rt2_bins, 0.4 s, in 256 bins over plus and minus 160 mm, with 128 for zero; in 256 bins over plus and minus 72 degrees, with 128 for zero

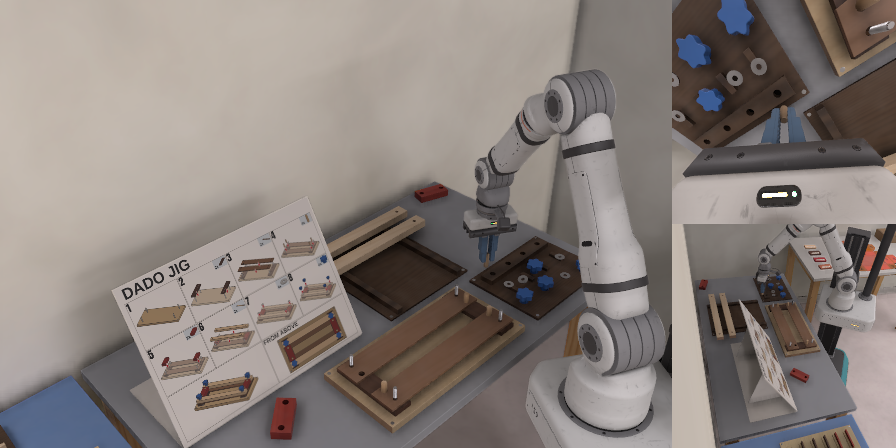R 118 -468 909, 0 0 -100, 100 4 0, 10. Base. Camera 665 849 1922, -12 -83 -55, -98 17 -4

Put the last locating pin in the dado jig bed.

0 166 159 166 128 128 128 255 128 128 128
